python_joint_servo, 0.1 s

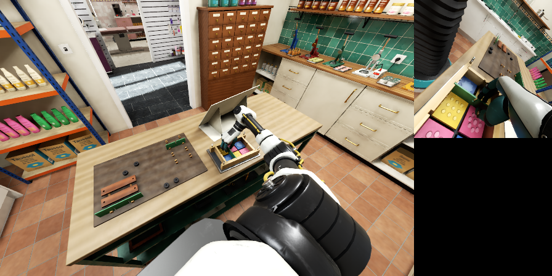R joints 18 51 67 86 -95 -92, 378 -495 51, 0 2 -100, 22 97 2, 17, tips 15 31 124, 24 63 125, 7 63 125, -10 41 59, -22 40 54. Torso joints 429. Base. Head -40 46. Camera 54 -59 693, 53 -45 -72, -64 -77 0
arm.servo_j([0.307, 0.895, 1.166, 1.504, -1.663, -1.611])
arm.gripper.move(0.017)
arm.move_thumb(0.015, 0.031, 0.124)
arm.move_index(0.024, 0.063, 0.125)
arm.move_middle(0.007, 0.063, 0.125)
arm.move_ring(-0.010, 0.041, 0.059)
arm.move_little(-0.022, 0.040, 0.054)
torso.move(0.429)
base.move(0.000, 0.000, 0.000)
head.move(-0.698, 0.799)

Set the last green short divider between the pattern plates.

arm.servo_j([0.296, 0.912, 1.196, 1.526, -1.662, -1.588])
arm.gripper.move(0.016)
arm.move_thumb(0.015, 0.032, 0.124)
arm.move_middle(0.007, 0.064, 0.125)
arm.move_ring(-0.010, 0.041, 0.061)
arm.move_little(-0.021, 0.040, 0.058)
